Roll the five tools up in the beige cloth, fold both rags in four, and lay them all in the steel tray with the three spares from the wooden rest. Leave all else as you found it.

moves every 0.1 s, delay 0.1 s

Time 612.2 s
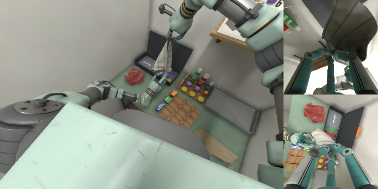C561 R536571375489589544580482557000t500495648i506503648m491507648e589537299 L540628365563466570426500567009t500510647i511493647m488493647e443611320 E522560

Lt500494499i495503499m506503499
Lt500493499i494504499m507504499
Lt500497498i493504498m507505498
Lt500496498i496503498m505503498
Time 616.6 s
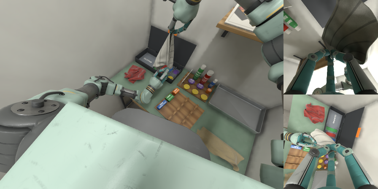C560 R538562381489589544581483556000t500495648i506503648m491507648e587531303 L541619371564466569427500568001t500506648i508494648m492495649e441607330 E522560

R513498496500503500500 L512498497500503500500 B499499510
R515499497500503500500 L513499497500503500500 B498499512
R517499496500504500500 L515499496500504500500 B498498513
R519499495500504500500 L517499495500504500500 B498498515
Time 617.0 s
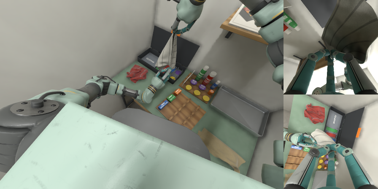C560 R542562381490589544583483554000t500495648i506503648m491507648e590531302 L544619370566466567429500570001t500506648i508494648m492495649e443607331 E522560

R521498494500504500500 L519499495500504501500 B497498516
R523498494500505500500 L521499495500505501500 B497498518
R524498494501505500500 L522498494500505500500 B497498519
R525498493501505500500 L524498493500505500500 B497498520
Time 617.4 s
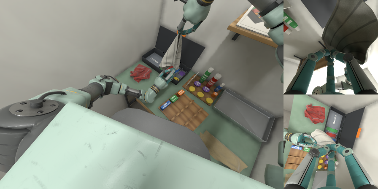C560 R549563373492589544586483549000t500495648i506503648m491507648e594533293 L551620363570466563433500575001t500506648i508494648m492495649e448608326 E522560

R527499493500506500500 L525499493500505500500 B497497521
R527499492500506500500 L525499493500506500500 B497497522
R529498491500506500500 L526499492500506500500e523495503 B497497523
R529498490500506500500 L527499491500507500500 B497497523
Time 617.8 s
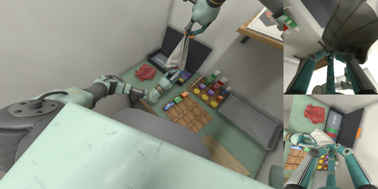C560 R558564371495589545589483543000t500495648i506503648m491507648e600532290 L560620361574466558438500578001t500506648i508494648m492495649e454608326 E522560

R530498490500506500500 L527498490500507500500 B496497524
R530498489500507500500 L527498489500507500500 B496497524
R529498488500507499500 L527499489500506500500 B496497524
R529498487500507499500 L527498488500506500500 B497497524
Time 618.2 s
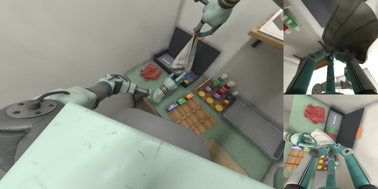C560 R563566375497589545591483539000t500495648i506503648m491507648e603535293 L564623364576465554442501582001t500506648i508494648m492495649e458609331 E522560

R530499488500506500500 L527499488500506501500 B497497524
R529499488500506500500 L526499488500507501500 B497497524
R529499487500506500500 L526499488500507500500 B496498524
R526498486500506500500e514505488 L525499488500506500500 B496498523
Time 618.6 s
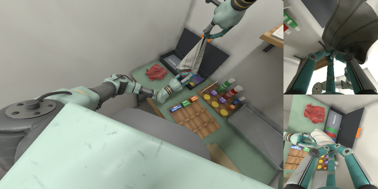C560 R575563366501589545593483532000t500495648i506503648m491507648e611532282 L575620355580466549448500586001t500506648i508494648m492495649e466605325 E522560

R524498486500506500500 L523498487500506500500 B497497522
R524498486500506500500 L522498487500506500500 B497497521
R524499487500506500500 L521499488500506500500 B497498520
R523499487500506500500 L520498488500505500500e522495496 B497498519
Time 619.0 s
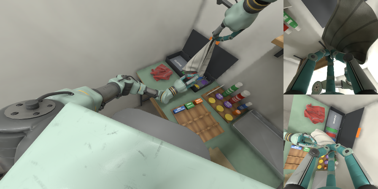C560 R587567362504589545595483526000t500495648i506503648m491507648e619536278 L587623351584466543454500589001t500506648i508494648m492495649e476608323 E522560

R520498488500505500500 L518498488500505500500 B497498518
R518498488500505500500 L517498488500505500500 B498498517
R516498489500504499500 L515498489500504500500 B498498515
R514498490500504499500 L513498490500504500500 B498498514
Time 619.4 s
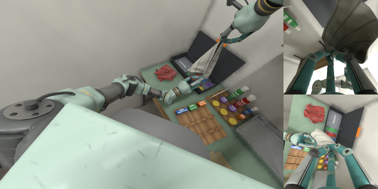C560 R594566358507589545597483520000t500495648i506503648m491507648e623536273 L593623348586465538460500592001t500506648i508494648m492495649e482607322 E522560

R513498491 L512499491500503500500 B498498512
R510498491500503500500 L509498492500503500500 B499499510
R508498492 L508498493 B499499508
R506498494500502500500 L506498495500502500500 B499499507
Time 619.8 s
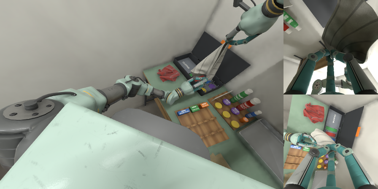C560 R598565356509589545597483515000t500495648i506503648m491507648e623534270 L596622345588466534464500593001t500506648i508494648m492495649e484605322 E522560

R504498495500502500500 L504498496 B499499505
R503498496 L502498497 B499500503
L500498497500501500500
hold
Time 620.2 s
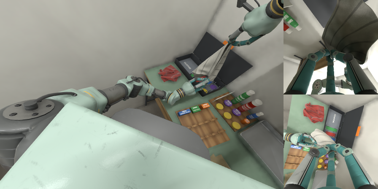C560 R600565354510589544598483513000t500495648i506503648m491507648e624534268 L598622344588466532466500594001t500506648i508494648m492495649e486604321 E522560

hold
hold
hold
hold
hold
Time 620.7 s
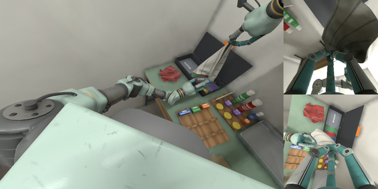C560 R600565354510589544598483513000t500495648i506503648m491507648e624534268 L598622344588466532466500594001t500506648i508494648m492495649e486604321 E522560

hold
hold
hold
hold
hold
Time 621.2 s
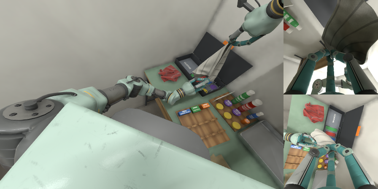C560 R600565354510589544598483513000t500495648i506503648m491507648e624534268 L598622344588466532466500594001t500506648i508494648m492495649e486604321 E522560

hold
E498500
E483497
E456493
E427488
E412486
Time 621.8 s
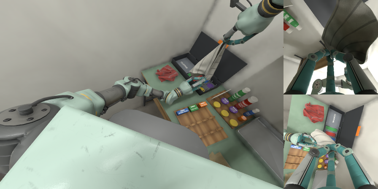C560 R596565358508589545597483516000t500495648i506503648m491507648e623534272 L594622347587466535463500593001t500506648i508494648m492495649e483604321 E518559

E419487
E446492
hold
hold
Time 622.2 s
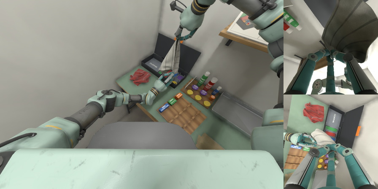C557 R550566382493589545586483548000t500495648i506503648m491507648e604535312 L552623372570466563434500575001t500506648i508494648m492495649e456605309 E498556

hold
hold
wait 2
R499500497 L496496496498499502500
R499502496500500501500 L493495492496499504500
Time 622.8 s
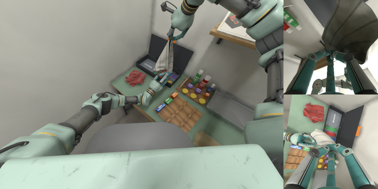C556 R540566385490589544583483553000t500495648i506503648m491507648e599535318 L543623375566466567429500571001t500506648i508494648m492495649e452606306 E497556

R499501495499501501500 L490493489495499506500
R499499495499501501500 L489492487494499507500
R499497496499501501500 L488491485493499508500
R500496496499501502500 L488490484492499509500
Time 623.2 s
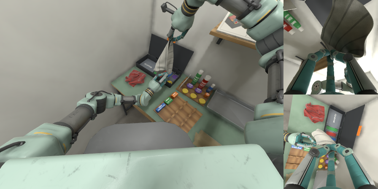C556 R540567384489589544583484553000t500495648i506503648m491507648e600535317 L541622372567473569428500570001t500506648i508494648m492495649e444604308 E497556

R501497497499501502500 L487489483492499510500
R502497497499501502500 L487489482492499510500
R502498498499501502500 L486489481491499511500
R503499498499501502500 L485489480490499511500
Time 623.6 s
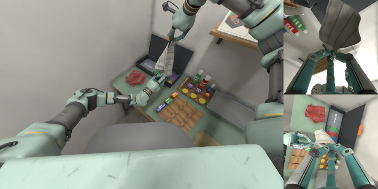C556 R541566384488590543584486552000t500495648i506503648m491507648e601535317 L537620368568487572427499568001t500506648i508494648m493495649e434600309 E497556

R504501498498501502500 L484489480490499512500
R505502498498501502500 L483489479489499513500
R506504499498501503500 L483488479489499513500e482468512
R506506499499501503500 L484488478489498513500e487466513
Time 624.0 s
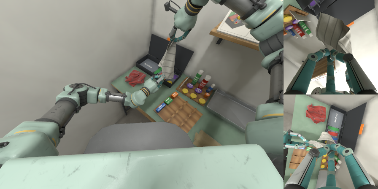C556 R543567383486590541585489552000t500495648i506503648m491507648e602536316 L532617362567504574426497568001t500506648i507494648m493495649e426593312 E497556

R507509499499501503500 L483488478488498513500
R507512498499501502500 L483488478488498514500
R508515497498502502500 L483489478488498514500
R507517496498502502500 L483488478488498514500
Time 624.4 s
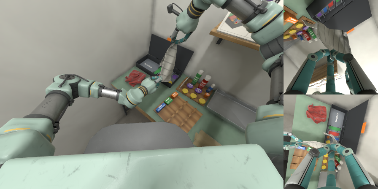C556 R545570384484590540586493551000t500495648i506503648m491507648e604539315 L527614355564524573426495567001t500506648i507494648m493494648e422582316 E497556

R506519495498501503500 L483488477488498514500
R505520493499501503500 L483488478487498514500
R504522491499501503500 L483489478487498515500
R502523490499501502500 L483488478488498514500
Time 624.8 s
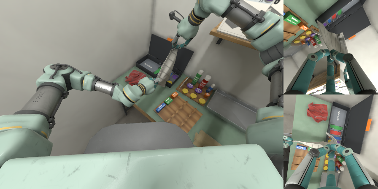C556 R548577382481590538587497549000t500495648i506503648m491507648e609544313 L521610347556545569425491566001t500506648i507494648m493494648e421568320 E497556

R500523488498501502500 L483488478488498514500
R499523487498502502500 L483489478488498514500
R497524485498502503500 L483491479488498514500
R496526484 L484493479488498514500
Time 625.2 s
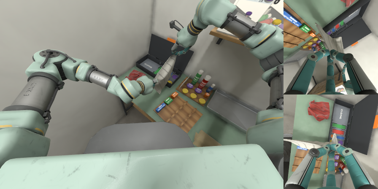C556 R548585379480591537588500548000t500495648i506503648m491507648e611549311 L515608340546562563425488566000t500506648i507494648m493494648e422555322 E497556

R495526483499501502500 L485495479489498513500
R493525483499501502500 L485497480489498513500
R492523483498501502500 L485498481489498512500
R492522483498501502500 L486498482490498512500
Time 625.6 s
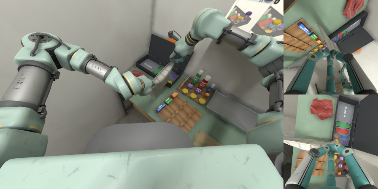C556 R547593374478591536588503547000t500495648i506503648m491507648e613553309 L511607335536574557426486566000t500506648i507494648m493494648e425546323 E497556

R491520483499501502500 L487497483490498511500
R492518483499501502500 L487497484491498510500
R491516484499501502500 L488498485491499509500
R492514485 L489498486492499509500
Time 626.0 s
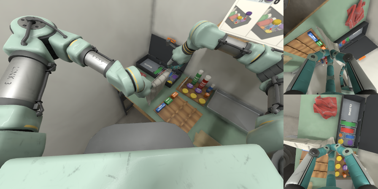C556 R543602368476591534589507546000t500495648i506503648m491507648e615557308 L506607329524585548426484566000t500506648i507494648m493494648e429535322 E497556

R492512486499501501500 L490498487493499508500
R493510488500501501500 L491498488494499507500
R496506492 L493498491496499505500
R498502495
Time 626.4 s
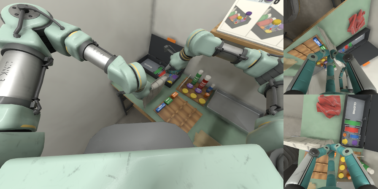C556 R541606364474591533589509545000t500495648i506503648m491507648e615559307 L503606326516589542427482566000t500506648i507494648m493494648e431531322 E497556

R499499498500500500500
hold
R500498500
hold
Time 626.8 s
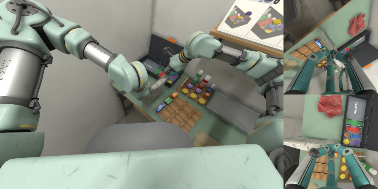C556 R540607363474591533589509545000t500495648i506503648m491507648e615560307 L502606325514591540427482566000t500506648i507494648m493494648e432529322 E497556

hold
hold
hold
hold
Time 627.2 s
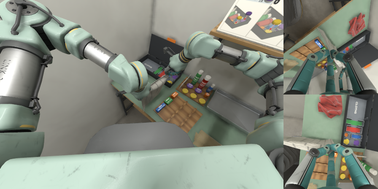C556 R540607363474591533589509545000t500495648i506503648m491507648e615560307 L502606325514591540427482566000t500506648i507494648m493494648e432529322 E497556

hold
hold
hold
hold
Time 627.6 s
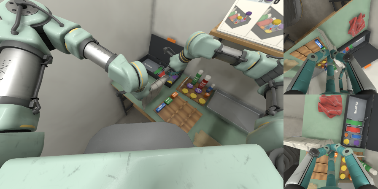C556 R540607363474591533589509545000t500495648i506503648m491507648e615560307 L502606325514591540427482566000t500506648i507494648m493494648e432529322 E497556

R501501496 L500503494
R502505493 L500506490
R502507491 L499508488
R501508491 L498508489
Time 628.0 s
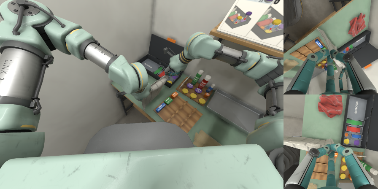C556 R541608362474591533589509545000t500495648i506503648m491507648e616560306 L502607324514591540427482566000t500506648i507494648m493494648e433530322 E497556

R500507494 L498508491
R499507497 L497508494
R497506501 L495507498
R494505505 L492507503
